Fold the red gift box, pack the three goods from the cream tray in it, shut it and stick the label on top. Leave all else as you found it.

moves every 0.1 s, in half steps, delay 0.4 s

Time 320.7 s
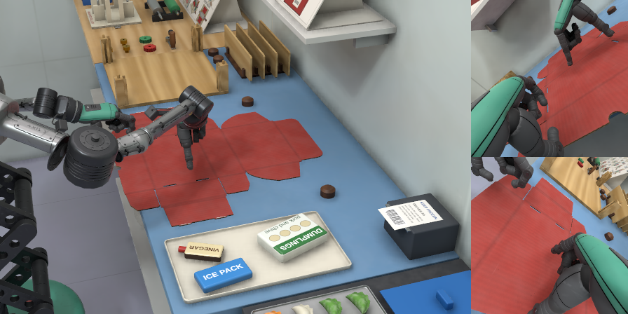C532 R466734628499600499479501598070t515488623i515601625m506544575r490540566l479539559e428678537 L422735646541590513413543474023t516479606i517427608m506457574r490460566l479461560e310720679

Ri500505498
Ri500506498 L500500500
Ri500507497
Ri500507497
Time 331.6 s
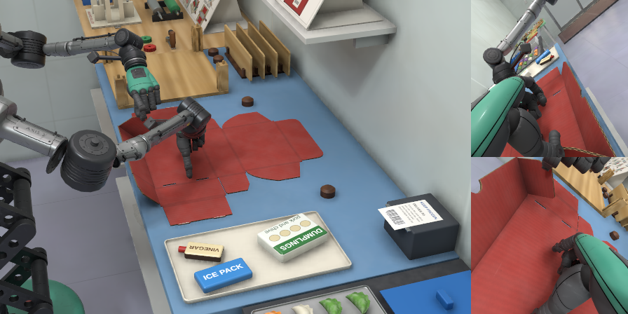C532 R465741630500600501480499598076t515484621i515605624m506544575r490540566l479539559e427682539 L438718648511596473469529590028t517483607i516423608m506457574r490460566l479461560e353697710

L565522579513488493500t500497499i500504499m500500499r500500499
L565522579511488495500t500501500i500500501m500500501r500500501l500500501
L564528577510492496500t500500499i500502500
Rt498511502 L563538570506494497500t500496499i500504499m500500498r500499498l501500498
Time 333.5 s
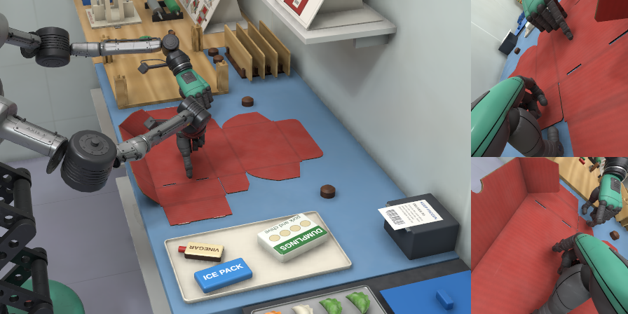C532 R465741630500600501480499598076t515484621i515606624m506544575r490540566l479539559e427682539 L471742689522597492456517588022t516479607i517427607m506456574r490460567l479461560e372691702

Rt498512503 L506504500
hold
hold
Rt498512503
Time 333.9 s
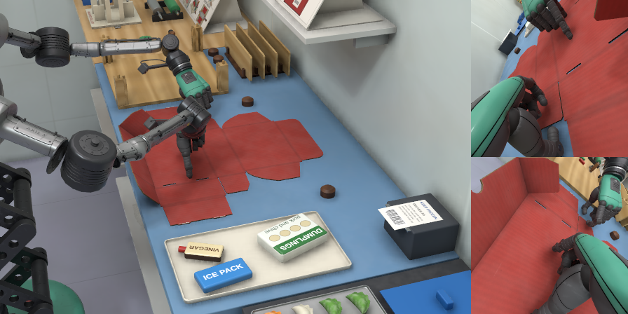C532 R465741630500600501480499598076t515483621i515605624m506544575r490540566l479539559e427682539 L471742690522597493456517588022t516479607i517427607m506456574r490460567l479461560e372692702

Ri502484504
hold
hold
Ri502484504
hold
Rt498511502
Rt498510502
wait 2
Rt498509501
Rt498508501
hold
Ri502482505
Rt498509502
hold
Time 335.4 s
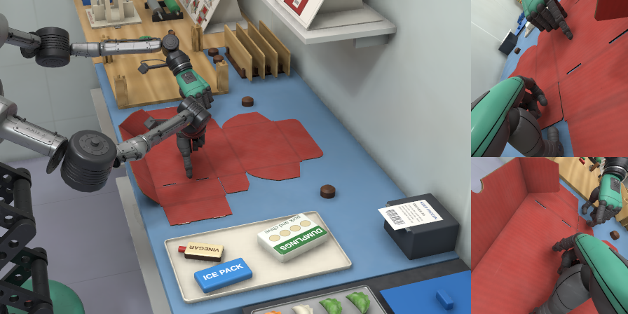C532 R465741630500600500480500598076t515485621i515606623m506544575r490540566l479539559e427682539 L471742689522597493456517588022t516479607i517427607m506456574r490460567l479461560e372691702

hold
hold
Rt498510502
hold
Rt498511503
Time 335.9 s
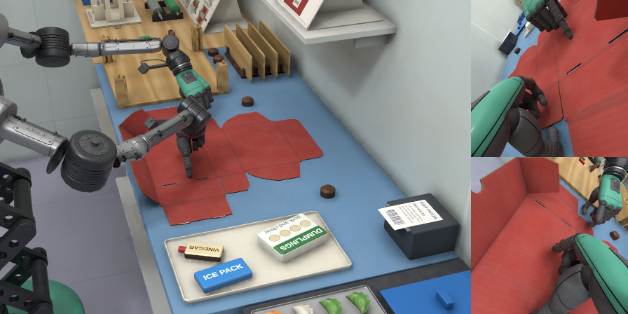C532 R465741630500600501480499598076t515484621i515605624m506544575r490540566l479539559e427682539 L471742690522597493456517588022t516479607i517427607m506456574r490460567l479461560e372691702

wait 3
Rt498512503
Ri502485504 L504508501
Rt498511502 L504512501
L506514500
Rt498510502 L506512500
Ri501486503 L504512501
L504516501
Ri501487503 L506504500
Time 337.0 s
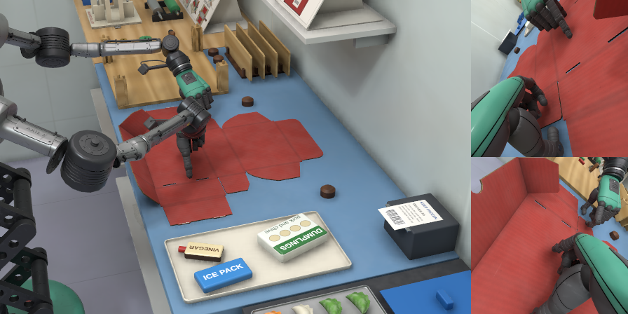C532 R465741630500600501480499598075t515484621i515605624m506544575r490540566l479539559e427682539 L471743690522597493456517588022t516479607i517427607m506456574r490460567l479461560e372692702

Ri502488503
Ri502489503
Ri502490502 L504504501
Ri502491502
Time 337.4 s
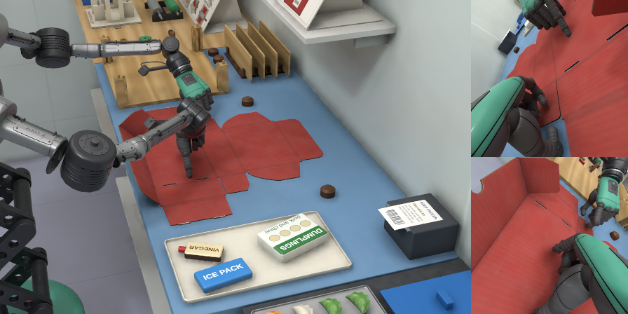C532 R465741630500600501480499598075t515484621i515604624m506544575r490540566l479539559e427682539 L471744690523597493456517588022t516478605i517427607m506456574r490460567l479461560e372692701

hold
Ri502492502
Ri502493502
Ri502494502
Lt501500500
Ri502495501
hold
Ri502495501
Ri502496501
Ri502496501
Rt498509502 L506504497
Ri502497501 L506506494
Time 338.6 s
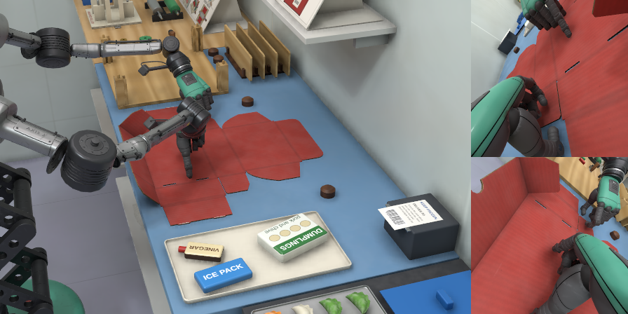C532 R465741630500600500480500598075t515484621i515606624m506544575r490540566l479539559e427682539 L471743690522597493456517588022t517479606i517427607m506456574r490460567l479461560e372692701

L507506493
Ri502498501 L507504493t499500500
L507504493
Ri502498501 L507506493
L507506493
Ri502497501 L507504493
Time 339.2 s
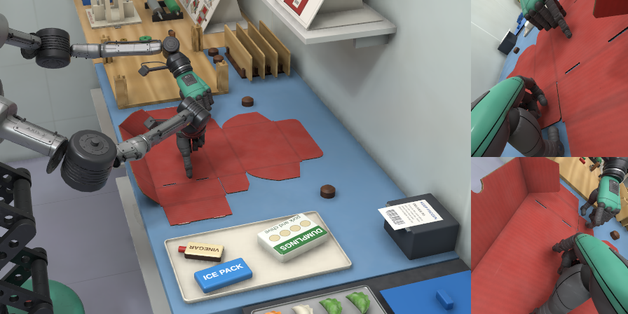C532 R465741630500600500480500598075t515484621i515606623m506544575r490540566l479539559e427682539 L471744689522597493456517588022t517479606i517427607m506456574r490460567l479461560e372692701

L507504493
L507506490t501500500
L504504501t501499500
hold
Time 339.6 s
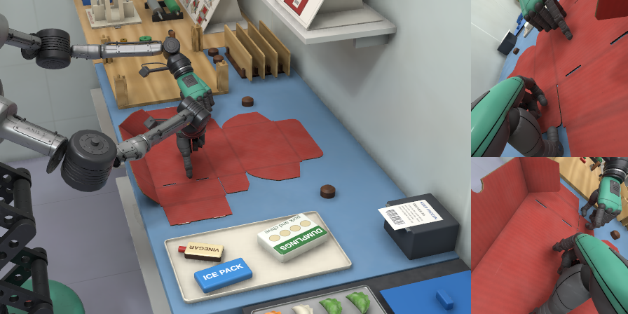C532 R465741630500600500480501598075t515485621i515607623m506544575r490540566l479539559e428682539 L471744687522597493456517588022t516479606i517427607m506456574r490460567l479461560e373692701

Ri502498500 L506506503
hold
hold
Ri502499500
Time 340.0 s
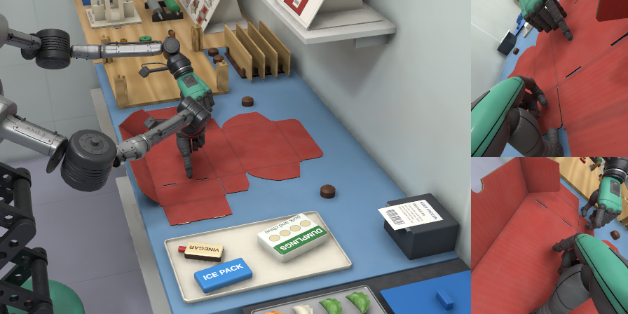C532 R465741630500600500480500598075t515485621i515607623m506544575r490540566l479539559e428682539 L471743687522597493456517588023t516480607i517427607m506456574r490460567l479461560e373692701

hold
Lt500498499
Ri502499500
Ri502499500
hold
hold
Ri502500500 Lt500499500
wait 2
Le498492510
Le498480518
L504506499e498474521
Lt500498500e500470520
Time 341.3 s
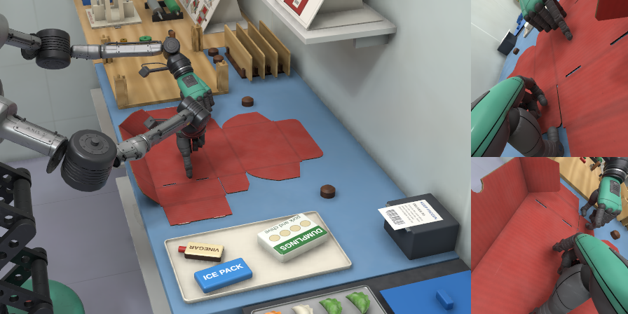C532 R465741630500600499480501598075t515485621i515607623m506544575r490540566l479539559e428682539 L471743687522597493456517588022t517479606i517427607m506456574r490460567l479461560e373692701

Ri502500499 Le503470520
Le503472517
Le505472514
Le505470511
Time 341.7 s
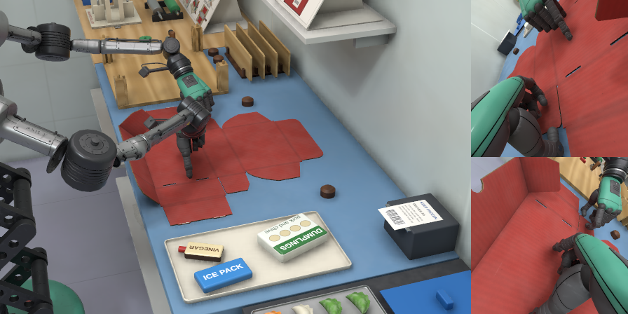C532 R466741630500600499480501598075t515485621i515607623m506544575r490540566l479539559e428682539 L471743687522597493456517588023t516479606i517427607m506456574r490460567l479461560e372689704

Le507470510
L506506497t502498499e507474507
Le506486503
Ri501501499 L506506494
